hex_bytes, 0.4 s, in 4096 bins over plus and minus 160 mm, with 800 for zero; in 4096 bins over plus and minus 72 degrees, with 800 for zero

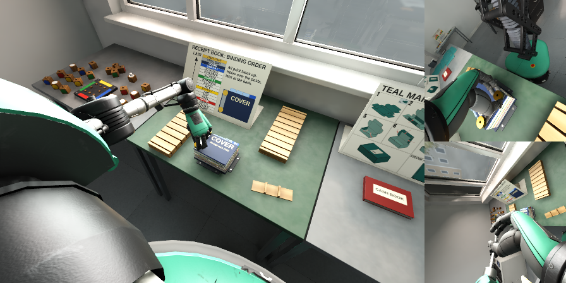R 325 106 212, -93 -26 25, 5 60 80, 19, tips 15 30 124, 24 64 125, 6 64 125, -10 40 66, -22 39 59. L -63 601 476, 0 100 1, -53 -1 85, 18, tips 15 -30 124, 23 -63 125, 6 -61 124, -10 -43 56, -22 -42 51. Base. Head 32 50. Camera 1443, -1 78 63, 100 1 0

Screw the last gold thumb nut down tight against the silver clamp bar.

800800800800800800CD68008008008008008008008008008008008008008008008008008007F680181DC0E80084B8107F57B98058037B7806800800800800800800800800800800800
